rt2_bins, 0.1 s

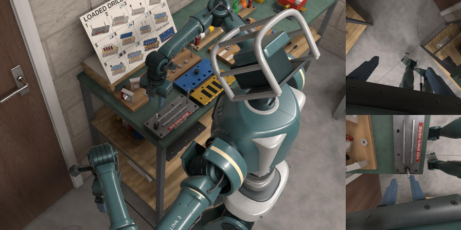R 406 -14 160, 0 0 -100, -100 -8 0, 29. L 303 382 186, 0 0 -100, 39 -92 0, 110. Base. Camera -129 747 1286, 31 -52 -79, -83 -56 4

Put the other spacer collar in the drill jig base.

0 134 122 134 128 129 142 176 128 128 128 128 128 128 0 128 128 128
